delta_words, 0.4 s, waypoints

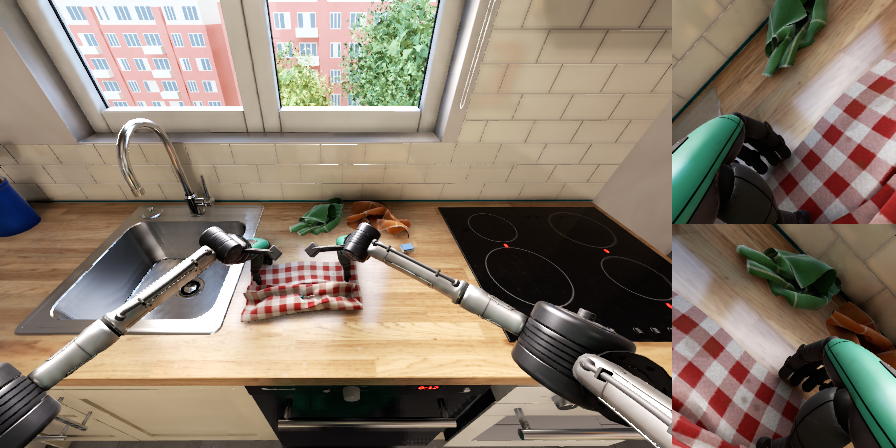R 24 548 477, 0 100 2, -14 -2 99, 62, tips 15 8 124, 21 86 126, 4 86 125, -12 86 122, -28 88 109. L -202 548 465, -1 100 0, -14 0 -99, 54, tips 15 -11 125, 21 -80 125, 4 -81 125, -12 -77 122, -28 -79 109. Base. Head 0 39. Camera 713, 0 64 77, 100 0 0

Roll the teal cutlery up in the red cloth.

R right 1 down 4 near 2 tipaway 0 close 11t500505500i500494500m500492500r500492500l500492500 L left 1 down 5 near 2 tipaway 0 close 38t502472495i500515498m500510498r500506500l500505500 E501500
